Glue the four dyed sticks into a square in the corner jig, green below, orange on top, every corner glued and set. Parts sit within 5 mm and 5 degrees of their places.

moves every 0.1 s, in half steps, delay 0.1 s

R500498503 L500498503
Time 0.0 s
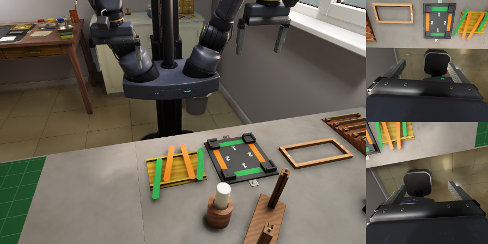C538 R452574411500600500401500484110e411500477 L556561413500600500401500484110e562501492

B503498501
B509491502
B519482505
R495502497 L495500497 B529473507
B537466509
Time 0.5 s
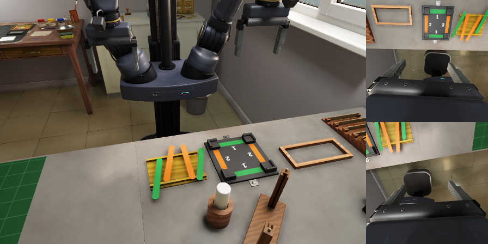C538 R448573403500600500402500483110e406500467 L552561407500600500401500483110e557501484

B541462511
B545459512
B547457512
B548456512
B545459512
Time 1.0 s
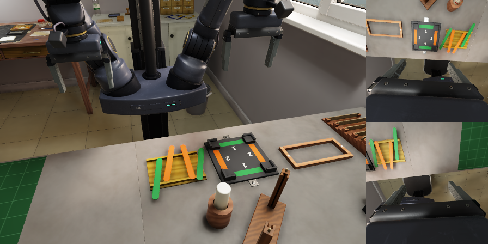C538 R435574373500600500402500479110e391500436 L539561381500600500402500479110e540501460

B539464510
B533469509
B525477506
B517485504
hold
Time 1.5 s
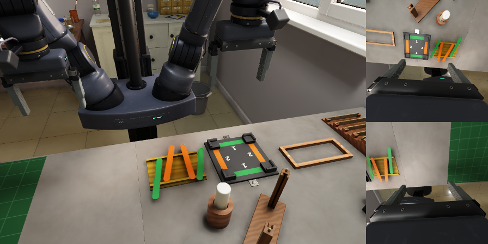C538 R427574354500600500403500476110e381500416 L530561365500600500403500476110e530501444

hold
hold
hold
hold
hold
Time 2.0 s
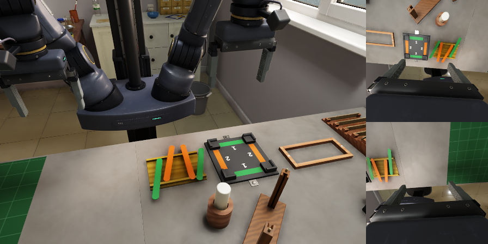C538 R427574354500600500403500476110e381500416 L531561365500600500403500476110e530501443

hold
hold
L497512503497506500460
L493530503497512500460
L485556507497514500460
L480576511494512499500
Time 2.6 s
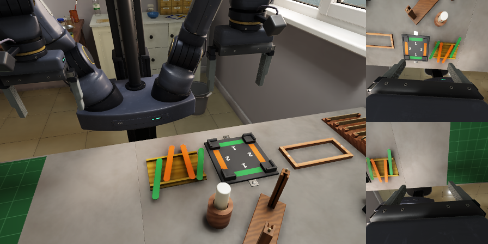C538 R427574354500600500403500476110e381500416 L530566365500600499402500481110e531501444

L478588510494512499460
L476594512494514499460
L476598512496514501460
L476596512496514501465
L476596512494512499500
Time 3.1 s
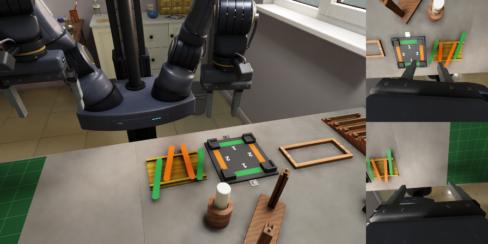C538 R427574354500600500403500476110e381500415 L524591367500600495400499493040e531502442

L476596512494512499500
L478594510496514501500
L478596510497514500500
L478588510496512498500
L479576509494512499500
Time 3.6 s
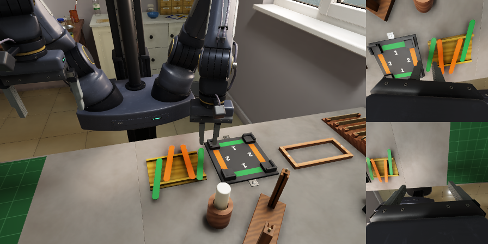C538 R427574354500600500403500476110e381500416 L518615370499600492400500505026e531505432

L485556507
L491536505
L495514504
hold
hold
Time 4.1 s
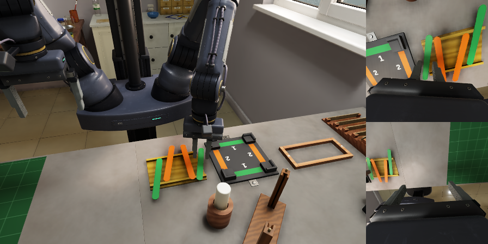C538 R427574354500600500403500476110e381500416 L515628371499599489401500510026e530508423

hold
hold
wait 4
L498514501
L498528501500502500500
L498530501
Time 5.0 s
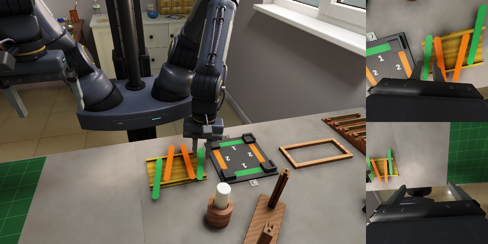C538 R427574354500600500403500476110e381500416 L515630371499599489401500510026e530509421

L501524502
L500518503
L500512503
L498506501
hold
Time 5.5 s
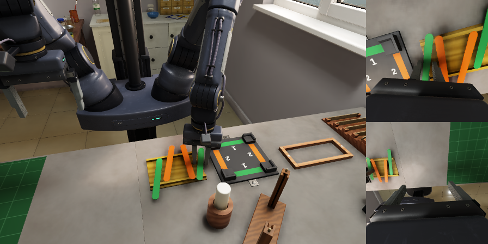C538 R427574354500600500403500476110e381500416 L515635371499599489401500511026e529511418

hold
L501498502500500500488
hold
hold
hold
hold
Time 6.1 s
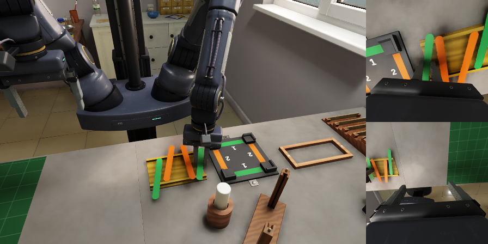C538 R427574354500600500403500476110e381500416 L515635371499599489401500511018e529511417

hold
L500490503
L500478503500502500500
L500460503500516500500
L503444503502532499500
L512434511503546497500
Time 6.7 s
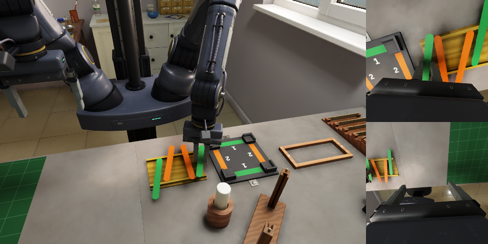C538 R427574354500600500403500476110e381500416 L515631371498599490401500516018e530509421

L523434522505556496500
L542454536505562496505
L556482547505564496500
L562508551505564496500
L562522551503564495500
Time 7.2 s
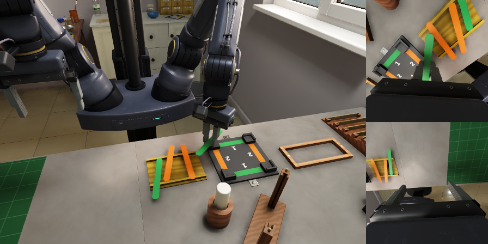C538 R427574354500600500403500476110e381500416 L525618379497600495425501566018e539506438

L560530549503564495500
L556530547505562496500
L552526542505554496500
L542522536502542496500
L529516526500524497500
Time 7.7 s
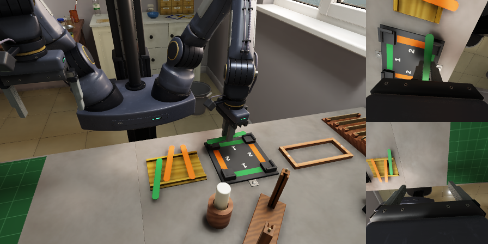C538 R427574354500600500403500476110e381500415 L539625390499600499466500594018e544507442

L518508516
L509502508
hold
hold
hold
hold
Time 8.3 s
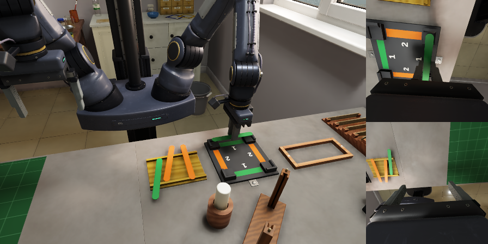C538 R427574354500600500403500476110e381500415 L543628394500600500476500597018e545508443

L497508500500502500500
L496516501
L497518500
L498516501
L498510501
L500506503500500500510
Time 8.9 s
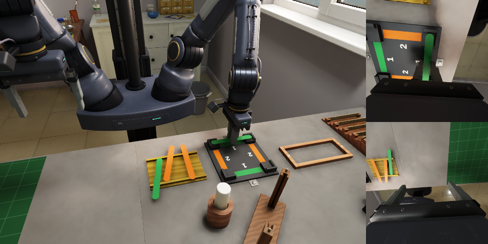C538 R427574354500600500403500476110e381500415 L543632394500600500477500597018e547510440

L500502503500500500508
hold
hold
hold
hold
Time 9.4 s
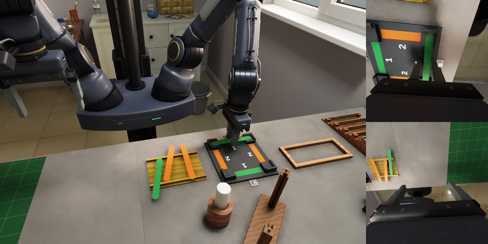C538 R427574354500600500403500476110e381500416 L543632394500600500477500597026e547510440

hold
hold
L498484501
L495470497500498500500
L472460481500486500500
L447462463500470500500
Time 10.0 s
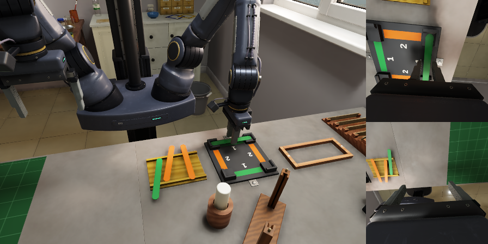C538 R427574354500600500403500476110e381500416 L542628393500600500475500597026e545508442

L429474447500456500500
L421490443500448500500
L417498442500442500500
L417502442500442500500
L417502439500440500500
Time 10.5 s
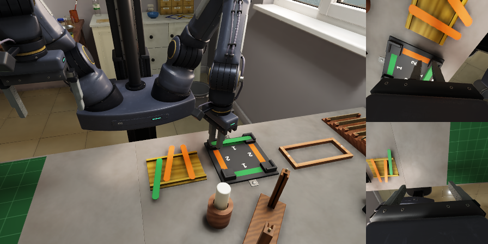C538 R427574354500600500403500476110e381500415 L525624380500600500441500580026e539508432

L417502439500440500500
L415502440498442501500
L417504442498442501500
L418504440498440501500
L419502442500442500500
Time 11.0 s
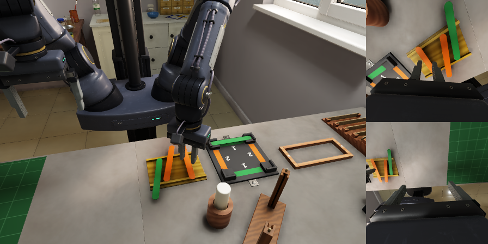C538 R427574354500600500403500476110e381500416 L500625362500600500406500533026e522513411

L425502445500452500500
L433502452498464501500
L450500463498478501500
L470500478
L485500491
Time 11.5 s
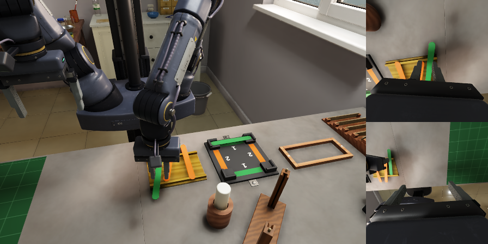C538 R427574354500600500403500476110e381500416 L484626349500600500400500500026e511517403

hold
hold
hold
hold
L501514502
L501528502
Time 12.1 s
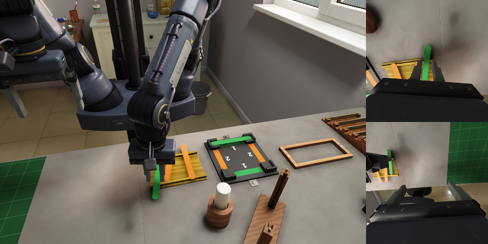C538 R427574354500600500403500476110e381500416 L482627348500600500400500500026e510518402

L501530502
L501522502
L501518502
L501512502
hold
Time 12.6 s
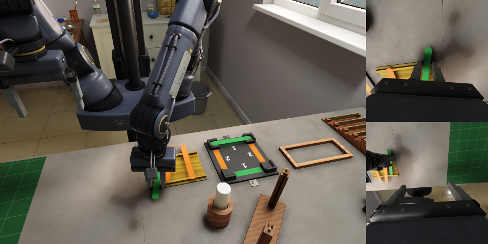C538 R427574354500600500403500476110e381500416 L482633348500600500400500500026e509521399

hold
L501500502499500498489
hold
hold
hold
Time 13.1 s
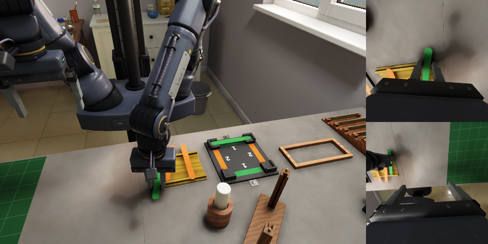C538 R427574354500600500403500476110e381500416 L482634348500600500400500500025e508521399

L501500502
hold
L500500503500500500496
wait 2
L501486502
L505470503500504500500
L526456507500518500500
L554454513500534500500
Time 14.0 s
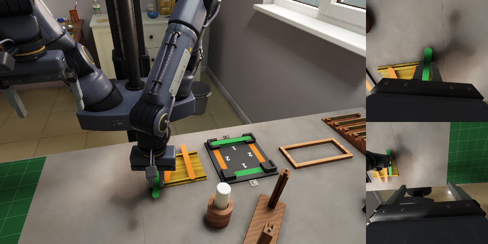C538 R427574354500600500403500476110e381500416 L482631348500600500400500501018e509520400

L581468517500552500500
L593488520500562500500
L600500522502566499500
L600504522502570499500
L599506523500570500500
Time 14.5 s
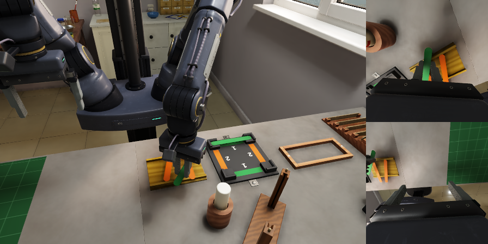C538 R427574354500600500403500476110e381500416 L503625352500600500411500546018e526516409

L600506522500570500500
L602506521500570500500
L598504519500566500500
L590504519500558500500e556516531
L579504518499546498500
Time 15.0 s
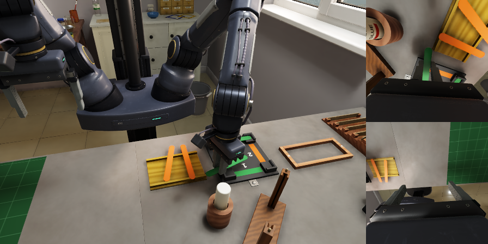C538 R427574354500600500403500476110e381500416 L530626358500600500456500590018e543519417

L558504515499526498500
L536502509
L517500505
hold
hold
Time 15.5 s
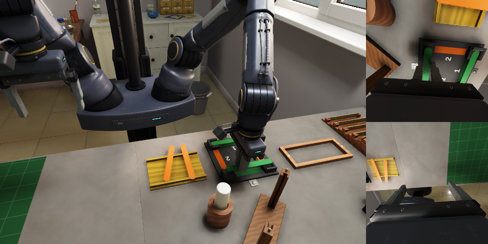C538 R427574354500600500403500476110e381500416 L543628361500600500476500597018e550520422

hold
hold
L497508500
L497516500
L497518500
L498514501
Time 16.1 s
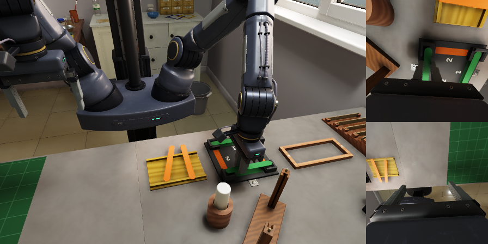C538 R427574354500600500403500476110e381500416 L543630360500600500476500597018e550522421

L500510503
L500506503500500500510
L498504501500500500508
hold
hold
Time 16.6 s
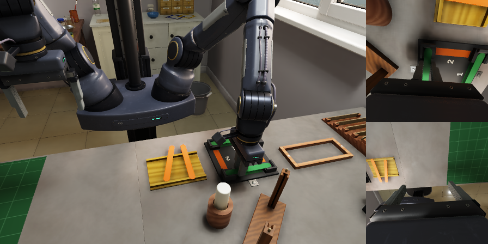C538 R427574354500600500403500476110e381500416 L543632360500600500476500597018e550522420

hold
hold
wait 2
L500490503
L498478501500498500518
L496464495500484500500
